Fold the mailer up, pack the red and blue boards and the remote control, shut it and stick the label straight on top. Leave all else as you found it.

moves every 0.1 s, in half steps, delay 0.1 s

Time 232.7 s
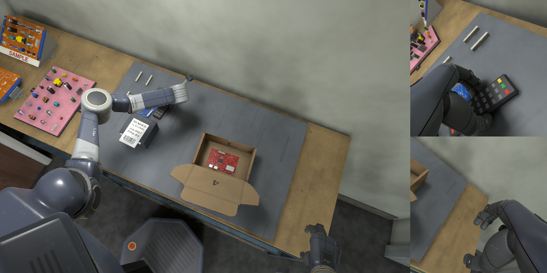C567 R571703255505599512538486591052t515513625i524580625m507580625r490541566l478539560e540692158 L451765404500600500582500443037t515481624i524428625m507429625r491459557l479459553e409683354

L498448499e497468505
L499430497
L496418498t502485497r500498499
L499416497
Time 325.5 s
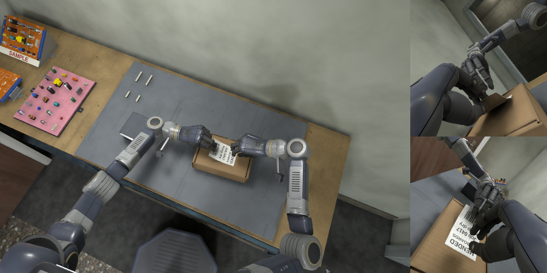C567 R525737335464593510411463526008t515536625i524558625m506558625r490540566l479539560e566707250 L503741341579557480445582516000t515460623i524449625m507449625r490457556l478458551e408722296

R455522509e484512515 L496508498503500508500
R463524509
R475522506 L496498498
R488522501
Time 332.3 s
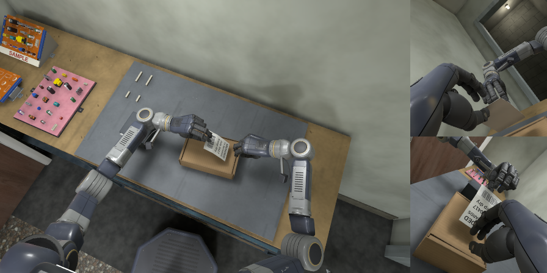C567 R530735333464593510411462525008t515535625i524558625m506558625r490540566l479539560e567705249 L497720343585547476454588512017t515470624i523438625m507439625r490460566l479461559e402721297

hold
hold
L494516499t500501500
L488532501
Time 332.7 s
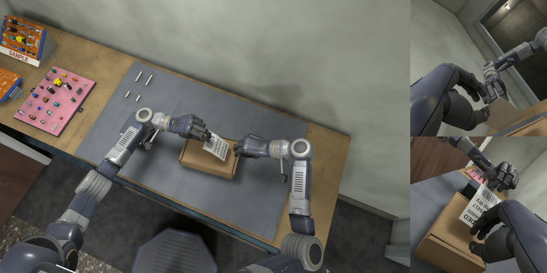C567 R530735333464593510411462525008t515535625i524558625m506558625r490540566l479539560e567705249 L497721342585547476454588512017t515470624i523438625m507439625r490460566l479461559e402721296

L486536502
L486532502
L485526499501500503500
L485522499502500505500
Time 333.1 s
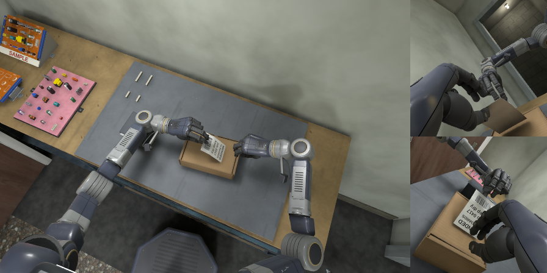C567 R530735333464593510411462525008t515535625i524558625m506558625r490540566l479539560e567705249 L494729343585547476454588512018t515471624i523438625m507439625r490460566l479461559e403722296

L486520502502500505500
R494500499 L486518502503500508500
R476500504 L487518500503500508500t499500500
R453502510 L488518501503500508500
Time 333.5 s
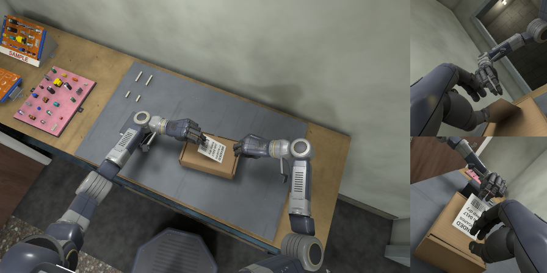C567 R529735333464593510411462525008t515535625i524558625m506558625r490540566l479539560e567706249 L491733344582552477450585514018t515471624i523438625m507439625r490460566l479461559e402722296

R440502513 L489518499502500510500
R438504514e488502521 L491516500504500511500
R442508514 L494516499504500511500t500499500
R447512512 L496514498502500510500
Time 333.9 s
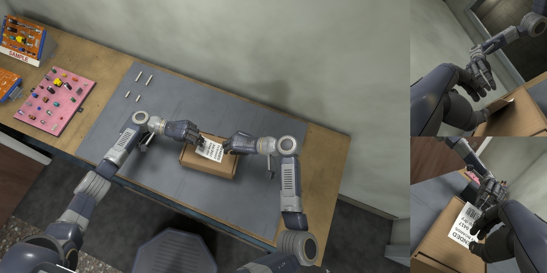C567 R517736337464593510411463525008t515535625i524558625m506558625r490540566l479539560e564707253 L490738345578558479444581516018t514471624i523438625m507439625r490460566l479461559e401722296

R451518510 L497508496502500505500
R456522508
R466526506 L499498497
R478526505 Lt501500501
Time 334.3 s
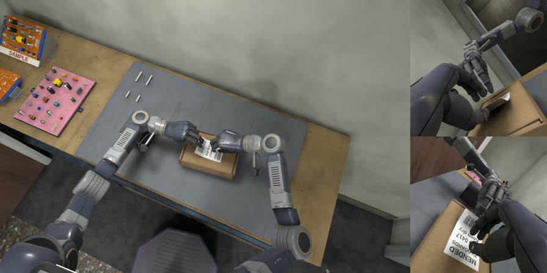C567 R507741339464593510411463525008t515535625i524558625m506558625r490540566l479539560e560710255 L489740345576561479441579516017t514470624i523438625m507439625r490460566l479461559e400722296

R488522501
R496520498
R499518497e498500504
R499520497 Lt501500500
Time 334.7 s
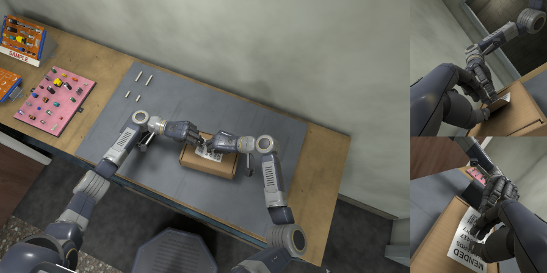C567 R505745340464593510411462525006t515537624i524558625m506558625r490540566l479539560e559711256 L489740345576561479441579516017t515471625i523438625m507439625r490460566l479461559e401721296

Rt500497501
R496514498 Lt501501499
R502512496t500492502
R510512494t500491502
